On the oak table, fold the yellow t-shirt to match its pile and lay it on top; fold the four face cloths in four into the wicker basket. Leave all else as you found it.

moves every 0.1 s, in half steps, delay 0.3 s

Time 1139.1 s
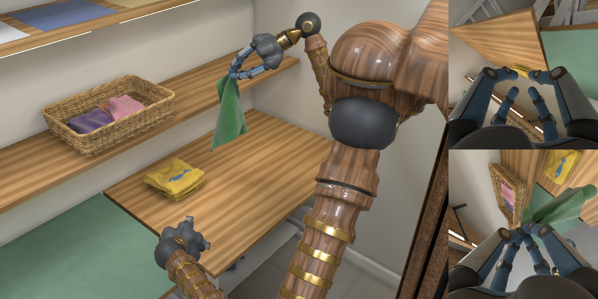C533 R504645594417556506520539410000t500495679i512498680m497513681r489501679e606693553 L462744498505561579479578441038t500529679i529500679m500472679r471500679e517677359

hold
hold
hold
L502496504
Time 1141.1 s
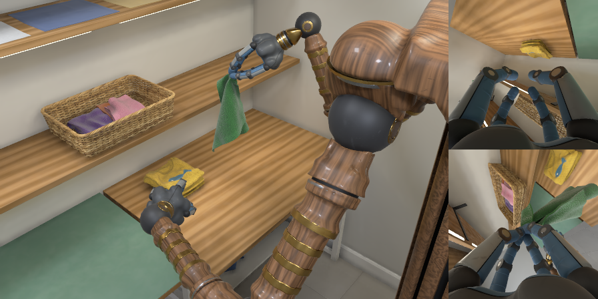C533 R504645594417556506520539410000t500495679i512498680m497513681r489501679e606693553 L452725528508546588452580463038t500529679i529500679m500472679r471500679e508687382

L508462562518506514500e510524566
L510466560518506512500e514524566
L514470556516506512500e518524566
L518476552516506510500e522524562
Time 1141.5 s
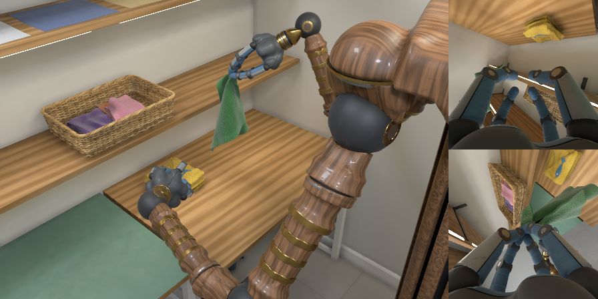C533 R503645594417556506520539410000t500495679i512498680m497513681r489501679e606693553 L452715543511536593442578477038t500529679i529500679m500472679r471500679e508692395

L522482546518504510500e526522560
L524486542518504508500e530520556
L526492538516504506500e532518554
L528496534516502506500e534516548
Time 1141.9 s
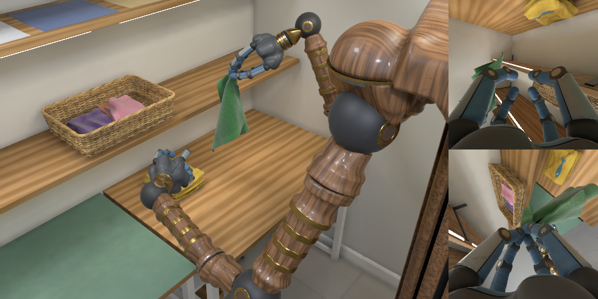C533 R504645594417556506520539410000t500495679i512498680m497513681r489501679e606693553 L454708556514525596434575490038t500529679i529500679m500472679r471500679e512697409

L528498532516500504500e536516542
L528504528514498502500e536514538
L530508522514498500500e536512534
L530512516512498500500e536510530
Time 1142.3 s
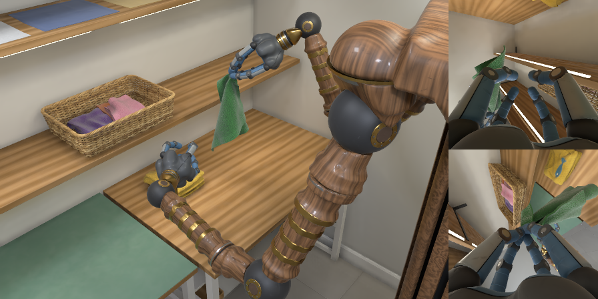C533 R504645595417556506520539410000t500495679i512498680m497513681r489501679e606693553 L459706565516513598430572502038t500529679i529500679m500472679r471500679e519701420

L530516514510498500500e536510524
L530520510510498500500e534510520
L528522506508498500500e532508516
L528524502506496498500e530506512
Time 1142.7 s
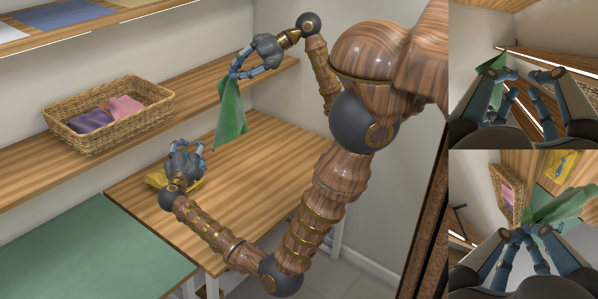C533 R504645595417556506520539410000t500495679i512498680m497513681r489501679e606693553 L465708570516504599430571509038t500529679i529500679m500472679r471500679e529704427

L526526500506496498500e528504510
L526526498e524504508
L526524498504498500500e522504506
L520522496
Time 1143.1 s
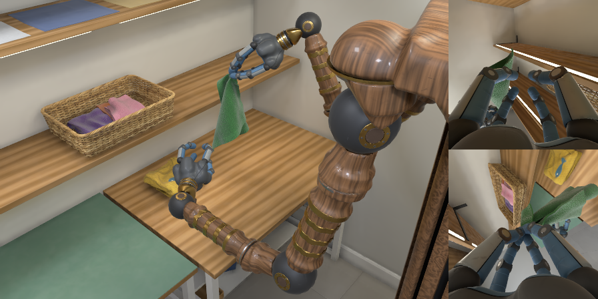C533 R504645595417556506520539410000t500495679i512498680m497513681r489501679e606693553 L471713572514497599430571512038t500529679i529500679m500472679r471500679e537706430

L518522494502498500500
L516518494502498500500
L514514494502498500500
L512512496
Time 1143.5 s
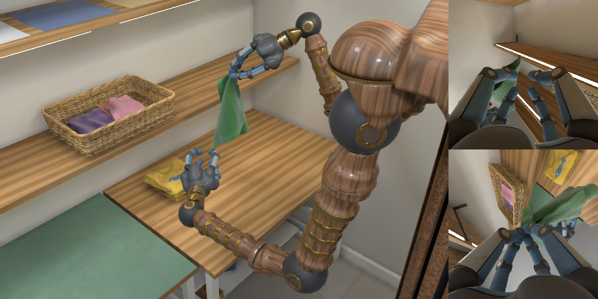C533 R504645595417556506520539410000t500495679i512498680m497513681r489501679e606693553 L476719572512494599430570513038t500529679i529500679m500472679r471500679e543707431

L508508496
L504502496
L502500498
hold
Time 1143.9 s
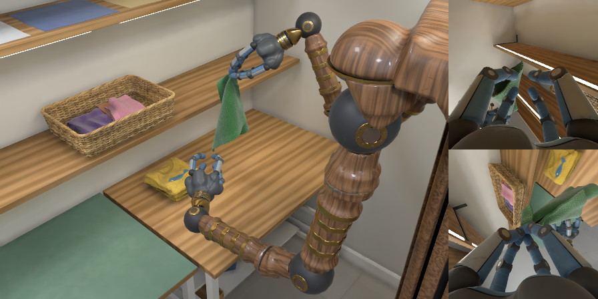C533 R504645595417556506520539410000t500495679i512498680m497513681r489501679e606693553 L479722571511493599430570512038t500529679i529500679m500472679r471500679e547708431

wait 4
L502498496
hold
hold
hold
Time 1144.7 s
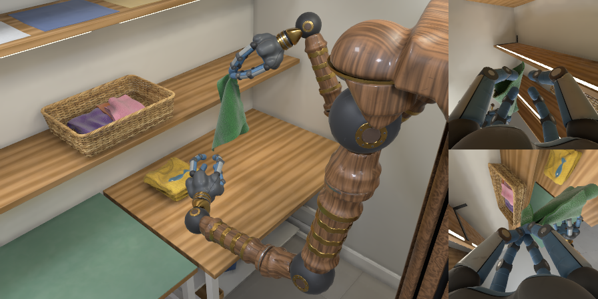C533 R504645595417556506520539410000t500495679i512498680m497513681r489501679e606693553 L479723571511493599430570512038t500529679i529500679m500472679r471500679e547708431

L504500502502496500500
L508502506502494500500
L512504508502494500500
L512504508502492500500
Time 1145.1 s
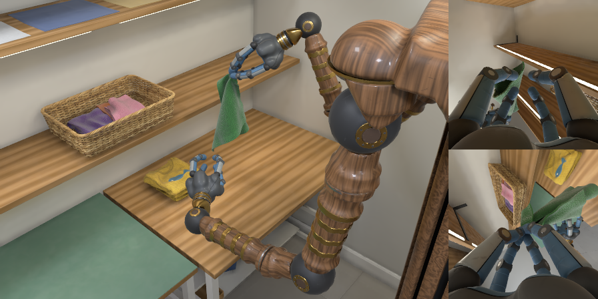C533 R504645595417556506520539410000t500495679i512498680m497513681r489501679e606693553 L479723571510493599430570512038t500529679i529500679m500472679r471500679e547708431

L514506510502490498500
L514506512502490500500
L512504514502490500500
L514504514502490500500
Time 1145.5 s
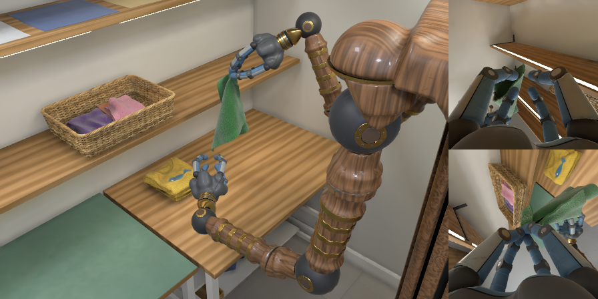C533 R504645595417556506520539410000t500495679i512498680m497513681r489501679e606693553 L481724573505492600430570509038t500529679i529500679m500472679r471500679e550708431

L514504516502490500500
L512504518502490500500
L508502518502490500500
L508500520500492500500
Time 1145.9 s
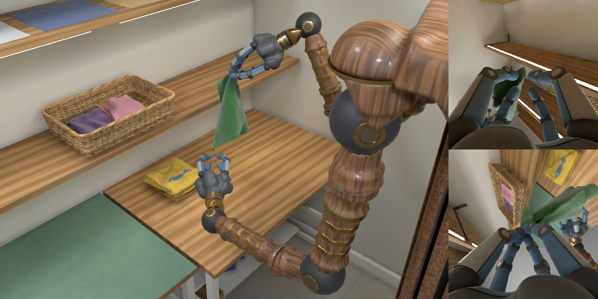C533 R504645595417556506520539410000t500495679i512498680m497513681r489501679e606693553 L483726576498490599429570505038t500529679i529500679m500472679r471500679e554709431

L506496522500492500500
L502494522500492500500
L502492522500492500500
L500488522500492500500
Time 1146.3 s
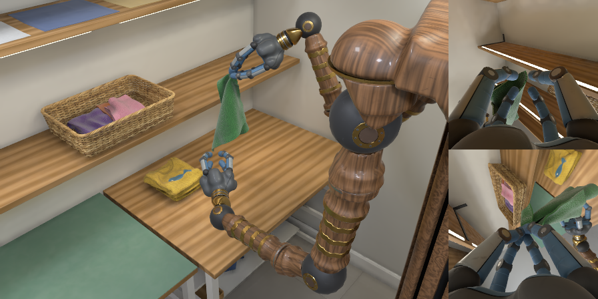C533 R504645595417556506520539410000t500495679i512498680m497513681r489501679e606693553 L484726581491490599429570501038t500529679i529500679m500472679r471500679e554709432

L498488522502494500500
L496488520502494500500
L496490518500494500500
L498490516498496500500
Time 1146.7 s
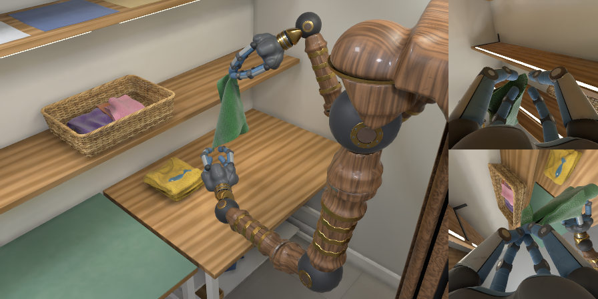C533 R504645595417556506520539410000t500495679i512498680m497513681r489501679e606693553 L484725587485489598429570497038t500529679i529500679m500472679r471500679e552708433

L496490514498496500500
L498490512
L500494506
hold
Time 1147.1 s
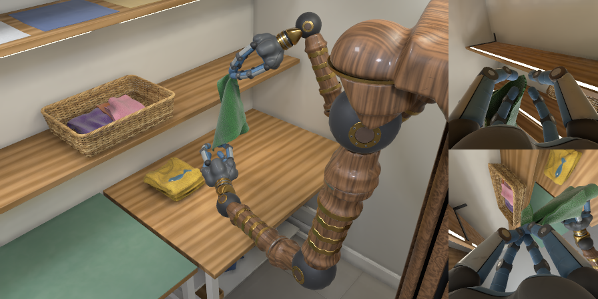C533 R504645595417556506520539410000t500495679i512498680m497513681r489501679e606693553 L483723591482490598429570494038t500529679i529500679m500472679r471500679e549708434

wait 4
L500496496
hold
hold
hold
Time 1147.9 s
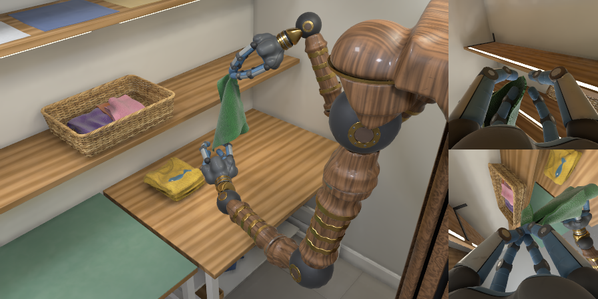C533 R504645595417556506520539410000t500495679i512498680m497513681r489501679e606693553 L482722593481490598429570494038t500529679i529500679m500472679r471500679e547708435

Lt500495500i496500500m500505500r505500500
hold
Lt500495500i495500500m500506500r506500500
Lt500495500i495500500m500506500r506500500
Lt500495500i495500500m500506500r506500500
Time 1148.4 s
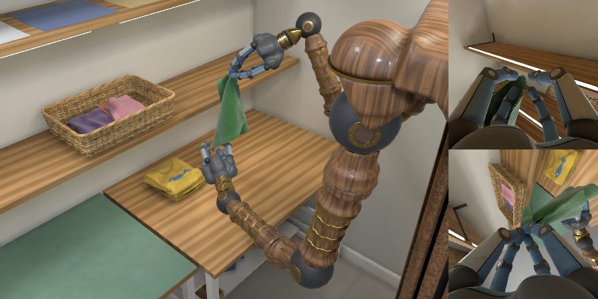C533 R504645595417556506520539410000t500495679i512498680m497513681r489501679e606693553 L482722593481490598429571494033t500526679i527500679m500473679r473500679e547708435

Lt500495500i495500500m500506500r506500500
Lt500495500i495500500m500506499r506500499
Lt500495500i495500500m500506499r506500499
Lt500495500i495500500m500506500r506500500
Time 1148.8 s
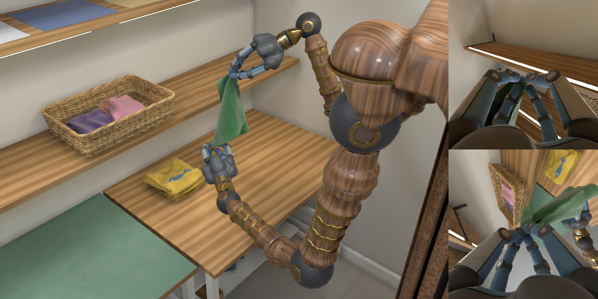C533 R504645595417556506520539410000t500495679i512498680m497513681r489501679e606693553 L482722593481490598429571494020t500520679i522500679m500480679r480500680e547708435

Lt500494500i494500500m500505500r505500500
Lt500494499i494500499m500506499r506499499
Lt500494499i493500499m499508498r508499498
Lt500493499i492501499m499508499r508499499
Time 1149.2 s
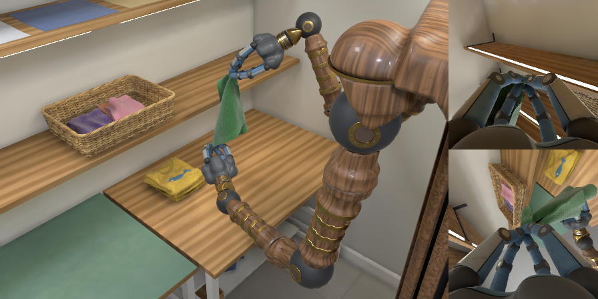C533 R504645595417556506520539410000t500495679i512498680m497513681r489501679e606693553 L482722593481490598429570494009t500514679i517500679m500485680r485501680e547708435

Lt500493498i497501498m499504498r510499499
Lt500491499r505498497
Lt500489495i485502492m498516492r515498491
Lt500479486i467502480m498534479r531499478
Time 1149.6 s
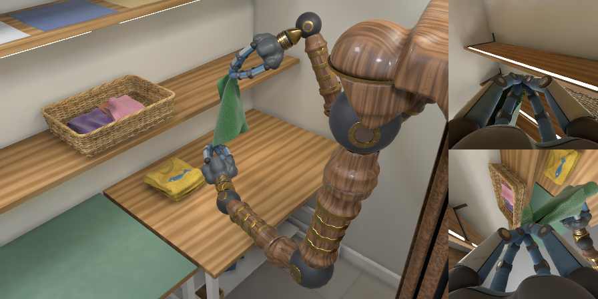C533 R504645595417556506520539410000t500495679i512498680m497513681r489501679e606693553 L482722593481490598429570494006t500512681i515499682m501487682r486502682e547708435

Lt500469476i454502466m498548464r547499463
Lt500464472i451501460m498552458r550498457
Lt500464473m498550459r549498458
L502496498m498550459
